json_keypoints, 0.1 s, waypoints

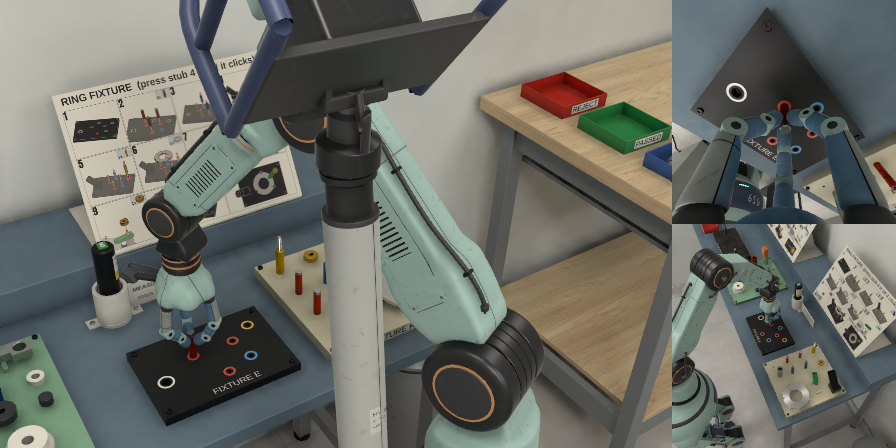R 430 204 42, 1 -1 -100, 29 -96 1, 7, tips 0 -10 146, 11 6 146, -10 6 145. Base. Camera -555 562 978, 69 -45 -57, -53 -85 2
{"arm": {"points": [428.6, 205.4, 161.9, 426.4, 216.9, 41.7, 434.1, 191.1, 42.1], "thumb": [0.0, -10.1, 146.0], "index": [10.7, 5.9, 145.7], "middle": [-10.5, 6.2, 145.5]}, "base": [0.0, 0.0, 0.000]}

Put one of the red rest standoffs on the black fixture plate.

{"arm": {"points": [431.2, 206.3, 160.9, 434.8, 212.8, 40.7, 427.4, 194.3, 41.2], "thumb": [0.0, 3.8, 138.2], "index": [-8.5, -4.8, 132.9], "middle": [7.3, -4.0, 133.8]}, "base": [0.1, 0.4, 0.000]}
